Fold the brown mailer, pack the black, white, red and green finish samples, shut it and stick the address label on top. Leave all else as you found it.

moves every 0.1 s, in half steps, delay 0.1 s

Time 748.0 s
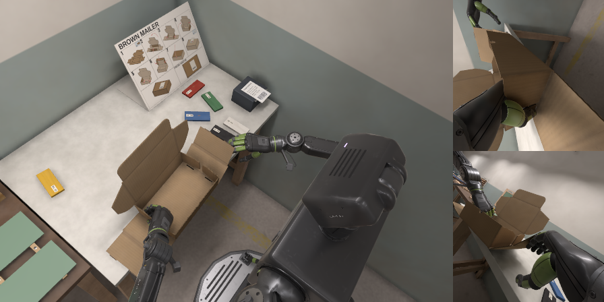C556 R537744412435576494425435492061t515509624i521584626m504585625r487585622l472586609e656707400 L468763355441571538444497417000t518461624i524449624m504450625r488451620l473450608e472704245

R460464486504472480500t500514499i500493499m500496499e444428589
R462470487505474482500t500499500i500502500m500498500e445466557
R460478486506472486500i500506500e445504537
R453484485505470488500i500508500
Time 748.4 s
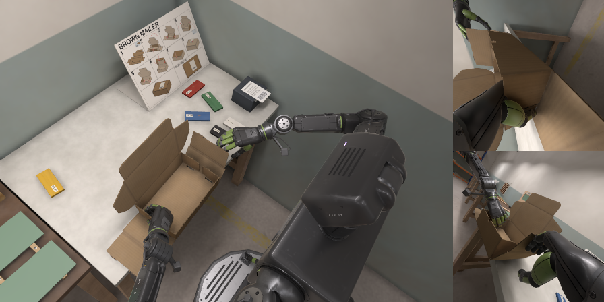C556 R529737408450585484419448474047t515519624i521578625m504583625r487584622l472586609e645692421 L468763355441571538444497418000t518461624i524449624m504450625r488451620l473450608e472704245

R448492483503468491500
R446502482504468492500i501504500
R446512484503466497500
R448516483503466503500
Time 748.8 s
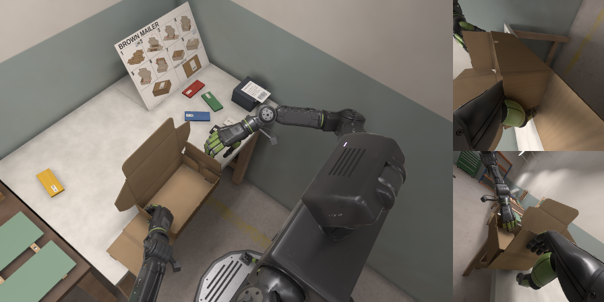C556 R520736404462589476424455453058t515511624i521584625m504584625r487584622l472586609e629702424 L468763355441571538443497418000t518461624i524449624m504449625r488450620l473450608e472704246

R451522484502466508500
R453528484503468510500
R459532484509470514500
R466532486514474517500i499504500
